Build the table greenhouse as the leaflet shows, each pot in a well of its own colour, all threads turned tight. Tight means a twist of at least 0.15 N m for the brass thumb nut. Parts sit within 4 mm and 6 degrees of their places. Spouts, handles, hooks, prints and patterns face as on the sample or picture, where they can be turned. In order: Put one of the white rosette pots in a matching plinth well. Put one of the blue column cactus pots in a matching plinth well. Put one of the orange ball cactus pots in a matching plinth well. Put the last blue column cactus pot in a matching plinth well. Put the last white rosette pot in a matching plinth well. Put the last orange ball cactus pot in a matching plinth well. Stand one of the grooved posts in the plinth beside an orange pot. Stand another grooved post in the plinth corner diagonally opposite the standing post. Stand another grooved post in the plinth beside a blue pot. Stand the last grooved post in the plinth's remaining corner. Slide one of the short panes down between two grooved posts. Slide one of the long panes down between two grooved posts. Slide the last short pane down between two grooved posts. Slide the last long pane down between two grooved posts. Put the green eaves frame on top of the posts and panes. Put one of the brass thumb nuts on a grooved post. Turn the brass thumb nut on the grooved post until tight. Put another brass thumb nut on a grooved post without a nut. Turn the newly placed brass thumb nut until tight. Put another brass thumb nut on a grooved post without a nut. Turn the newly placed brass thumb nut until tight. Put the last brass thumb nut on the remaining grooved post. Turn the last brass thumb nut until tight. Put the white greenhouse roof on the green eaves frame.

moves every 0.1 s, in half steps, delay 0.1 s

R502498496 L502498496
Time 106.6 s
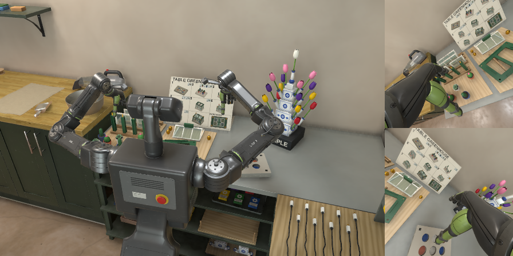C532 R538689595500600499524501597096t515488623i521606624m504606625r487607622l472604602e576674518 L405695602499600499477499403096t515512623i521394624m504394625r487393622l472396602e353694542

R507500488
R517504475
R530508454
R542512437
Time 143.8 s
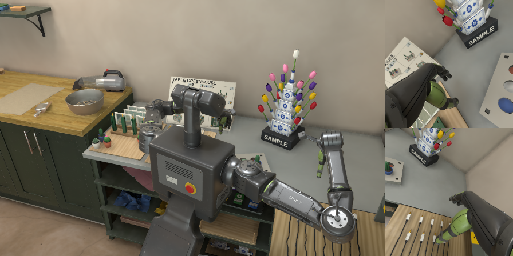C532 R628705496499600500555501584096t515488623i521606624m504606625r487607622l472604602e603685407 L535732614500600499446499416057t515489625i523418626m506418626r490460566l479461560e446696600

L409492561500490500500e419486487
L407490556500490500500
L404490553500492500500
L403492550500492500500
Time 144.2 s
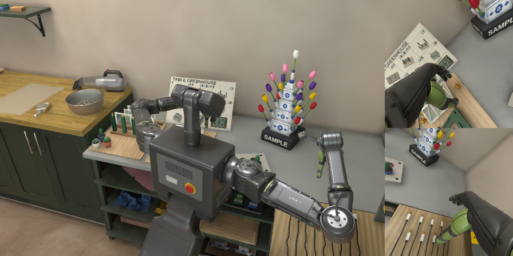C532 R628705496499600500555501584096t515488623i521606624m504606625r487607622l472604602e603685407 L518730626500600499451499413057t515489625i523418626m506418626r490460566l479461560e432694598

L401490545502490501500
L398490539502490501500
L396492534500490500500
L397492532500490500500
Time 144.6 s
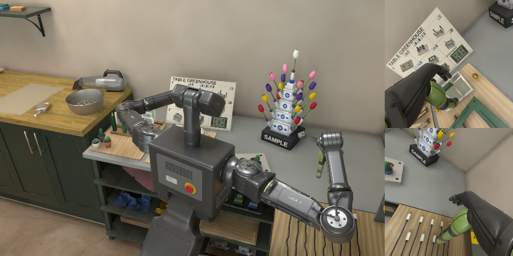C532 R628705496499600500555501584096t515488623i521606624m504606625r487607622l472604602e603685407 L496729635500600500458500409057t515489625i523418626m506418626r490460566l479461560e416693591

L398490526500492500500
L396490521500492500500
L393490516500490500500
L393492511500490500500
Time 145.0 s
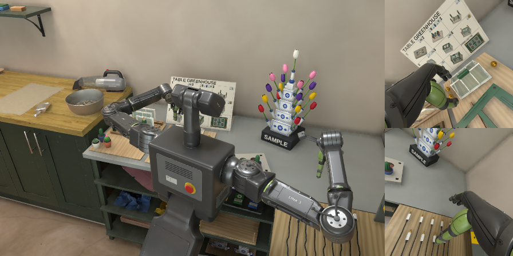C532 R628705496499600500555501584096t515488623i521606624m504606625r487607622l472604602e603685407 L471726641500600500465500406057t515489625i523418626m506418626r490460566l479461560e398689578

L393492507500492500500
L393490502500492500500
L392490498499490502500
L394492494499490502500e459488439
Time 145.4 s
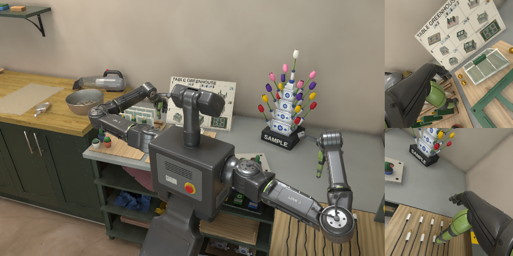C532 R628705496499600500555501584096t515488623i521606624m504606625r487607622l472604602e603685407 L450725642500600500470500405057t515489625i523418626m506418626r490460566l479461560e389686568

L396492488500492500500
L397492487500492500500
L395492481500492500500
L396494478500492500500
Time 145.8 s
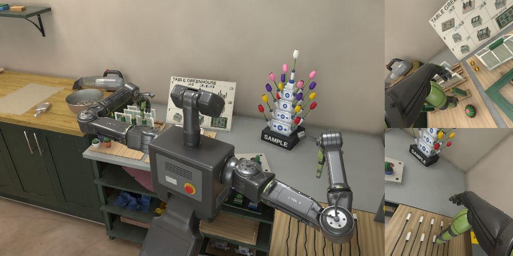C532 R628705496500600500555500584096t515488623i521606624m504606625r487607622l472604602e603686407 L427723639500600500477500403057t515489625i523418626m506418626r490460566l479461560e381683554

L398494474500492500500e480498439
L397492471499492502500e483500438
L400494470499492502500
L401498467500492500500
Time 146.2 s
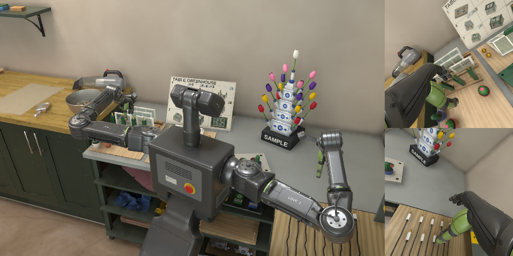C532 R627705496500600500555500584096t515488623i521606624m504606625r487607622l472604602e603686407 L404722633500600500482500402057t515489625i523418626m506418626r490460566l479461560e377682540

L402506465500492500500
L405516464500492500500
L414538463499494502500
L426556469499496502500
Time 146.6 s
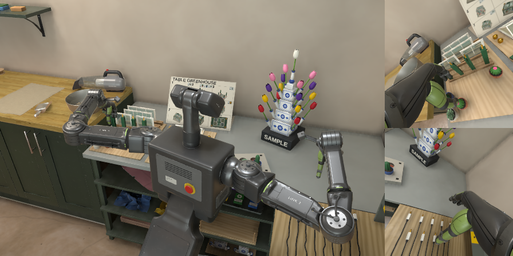C532 R627705496500600500555500584096t515488623i521606624m504606625r487607622l472604602e603686407 L380726624500600500489500401057t515489625i523418626m506418626r490460566l479461560e375682525

L454570480500496500500e498522480
L479578493e499522493
L494568498e499518497
L500548500499500502500
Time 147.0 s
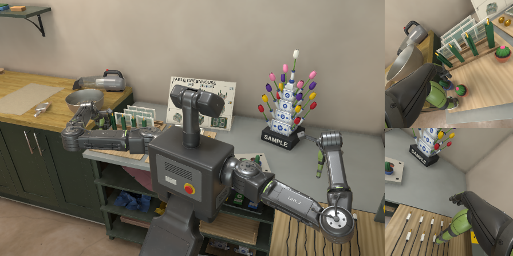C532 R627705496500600500555500584096t515488623i521606624m504606625r487607622l472604602e603686407 L374742621500600500490500400057t515489625i523418626m506418626r490460566l479461560e374686523

L502524501
hold
hold
hold
hold
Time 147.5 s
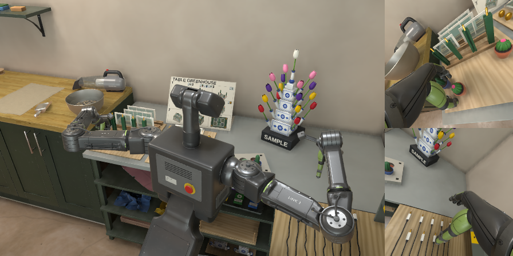C532 R627705496500600500555500584096t515488623i521606624m504606625r487607622l472604602e603686407 L374745621500600500490500400057t515489625i523418626m506418626r490460566l479461560e374687523

hold
L506500502
hold
hold
hold
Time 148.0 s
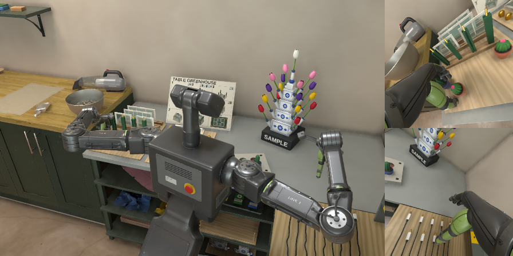C532 R627705496500600500555500584096t515488623i521606624m504606625r487607622l472604602e603686407 L374745621500600500490500400057t515489625i523418626m506418626r490460566l479461560e374687523

L503512503
L504526506
L503538508
L503544508
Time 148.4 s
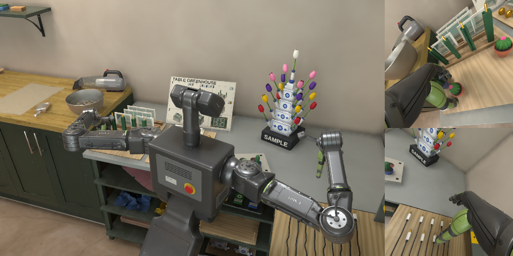C532 R627705496500600500555500584096t515488623i521606624m504606625r487607622l472604602e603686407 L374749621500600500490500400057t515489625i523418626m506418626r490460566l479461560e374687524

L502540505
L502528501
L502514501
hold
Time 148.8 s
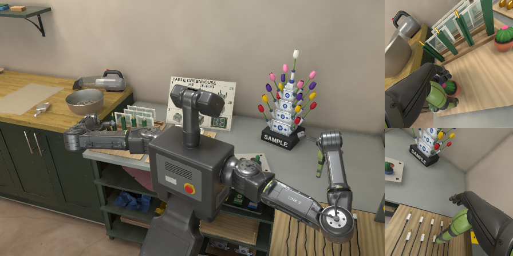C532 R627705496500600500555500584096t515488623i521606624m504606625r487607622l472604602e603686407 L374757622500600500490500400057t515489625i523418626m506418626r490460566l479461560e375689526

hold
L502498501
Lt500495500i500504500m500506500
hold
Lt500495500i500505500m500506500
Lt500496500i500505500m500506500
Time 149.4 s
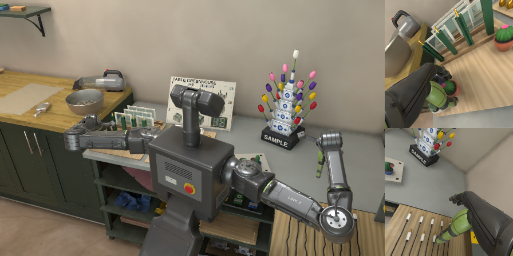C532 R627705496500600500555500584096t515488623i521606624m504606625r487607622l472604602e603686407 L375757622500600500490500400048t515485625i523421626m506423626r490460566l479461560e375689526

Lt500496500i500506500m500506500
Lt500496500i500506500m500506500
Lt500501500i500507500m500501500
Lt500499499i500502499m500502499
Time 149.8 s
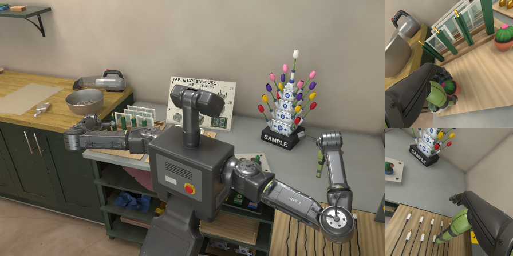C532 R627705496500600500555500584096t515488623i521606624m504606625r487607622l472604602e603686407 L375757622500600500490500400041t515483625i523427626m506428626r490460566l479461560e375689526

Lt501492499i500503499m500504498r500500499l500500499
Lt501485498i500504499m500506498r500500497l501500497
L502494501t501487498
L502478501i499505499r500500497l501499497
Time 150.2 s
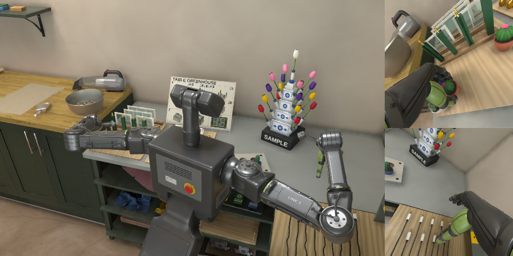C532 R627705496500600500555500584096t515488623i521606624m504606625r487607622l472604602e603686407 L374757622500600500490500400039t515482624i524428626m506429625r490460564l479461557e375689526

L502456501m500506498r500500497l501500497
L503432499i499506498r500500497l501500498
L503414499498500499500t501488498i499507499m500507498r500500497l500500498
L503402499t501486498r500500497l500500498e500490496
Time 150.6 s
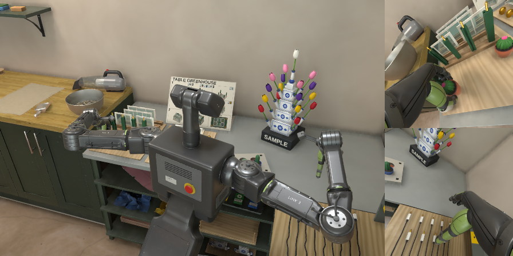C532 R627705496500600500555500584096t515488623i521606624m504606625r487607622l472604602e603686407 L374744622500600499490499400038t515482624i524428625m506429625r490460560l479461554e375685524

L502396501t501485498i499507499m500508498l500500498e501488498
L506392502r500499498l500499498
L515396506
L540410519r499499499
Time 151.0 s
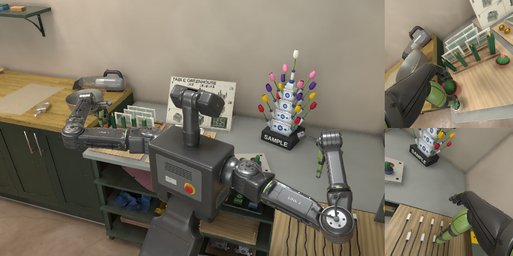C532 R627705496500600500555500584096t515488623i521606624m504606625r487607622l472604602e603686407 L375724622500600499491499400038t515482624i524429626m506430625r491459558l479460552e375683524

L562430533
L582454543r500499499l500499499
L591476547
L597492548502500501500
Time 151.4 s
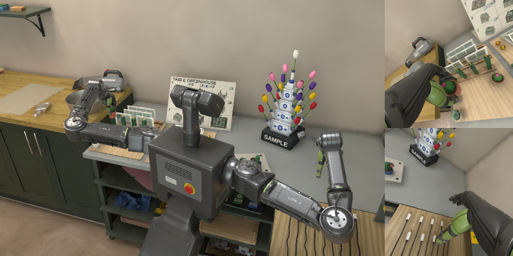C532 R627705496500600500555500584096t515488623i521606624m504606625r487607622l472604602e603686407 L392711631500600499490499400038t515482625i524429626m506430625r490458557l478459551e376678535

L598500546r499499499l500499500
L599506542
L601510539
L601514534
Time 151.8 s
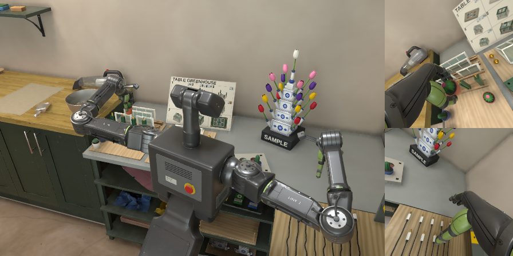C532 R627705496500600500555500584096t515488623i521606624m504606625r487607622l472604602e603686407 L413712640499600500490500400038t515482625i524429626m506430625r490458556l478458551e380679548

L602514530
L605512525
L605514519
L605514514
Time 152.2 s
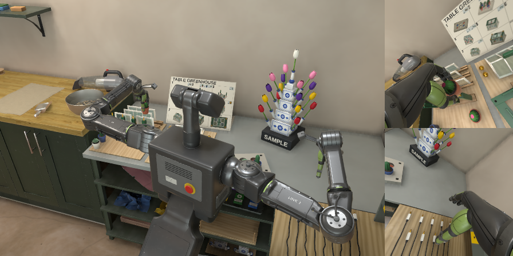C532 R628705496500600500555500584096t515488623i521606624m504606625r487607622l472604602e603686407 L435716645499600500490500400038t515482625i524429626m506430625r489458556l478458551e386684563

L605514510
L605514503
L606516495e550520561
L602516489
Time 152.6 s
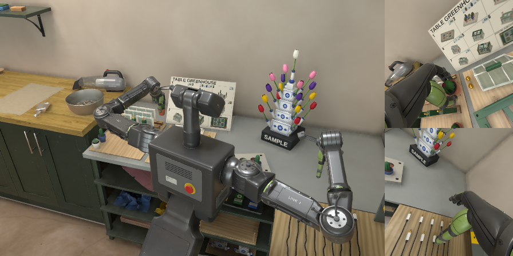C532 R628705496500600500555501584096t515488623i521606624m504606625r487607622l472604602e603686407 L455719647499600500490500400038t515482625i524429626m506430625r489458556l478458551e394689573

L605514484
L602516476
L599516471t500485497r500499500
L596516463
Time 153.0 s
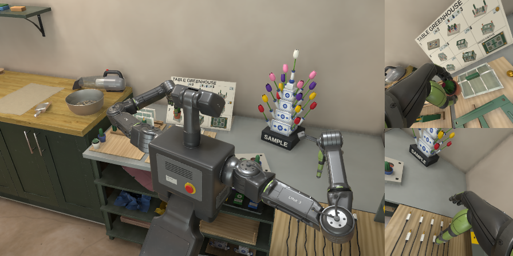C532 R628705496500600500555501584096t515488623i521606624m504606625r487607622l472604602e603686407 L477723642499600500490500400038t515482624i524429626m506430625r490458556l478458551e406693585

L594516457e567514537
L591516450e570512534
L586514445e570512530
L585516438e573514527
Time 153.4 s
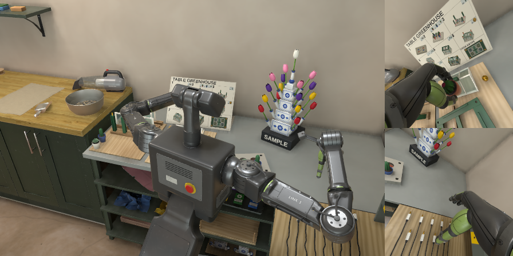C532 R628705496499600500555501584096t515488623i521606624m504606625r487607622l472604602e603686407 L500727631499600500490500400038t515482624i524429626m506429626r490457556l478458551e424697594

L579514436498500499500e573516522
L577516431e581516519
L575514425e580508517
L570512423e577492513
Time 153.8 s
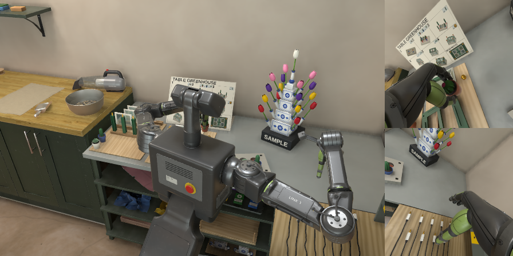C532 R628705496499600500555501584096t515488623i521606624m504606625r487607622l472604602e603686407 L516731618499600500490500400038t515482624i524429626m506429626r490457556l478458551e437700598

L566512422e578470511
L563512418e577458509
L560512415e581452504
Re500502500 L557512411e588448498
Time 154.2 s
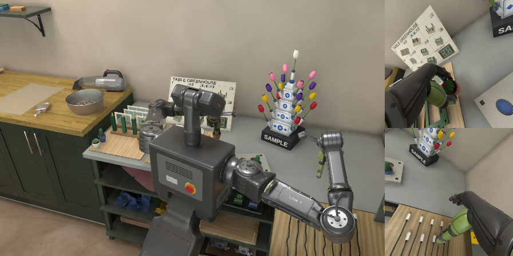C532 R628705496499600500555501584096t515488623i521606624m504606625r487607622l472604602e603685407 L530734601499600500490500400038t515482624i524429626m506429626r490457556l478458551e453695600

Re501506503 L554516410e593446490
L549518410e596450480
L547518411e598446470
L542526418e591456465
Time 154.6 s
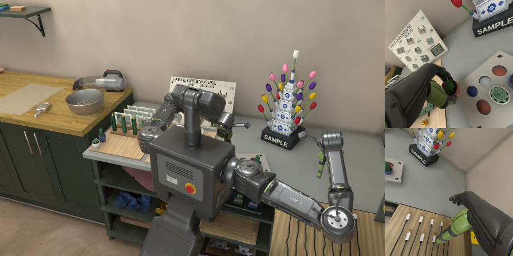C532 R628705496499600500555501584096t515488623i521606624m504606625r487607622l472604602e603686407 L542738582499600500490500400038t515482624i524429626m506429626r490457556l478458551e473684598

L533528427e580480465
L521530450e554504475
L512530472e532516485
L503518488e516518494
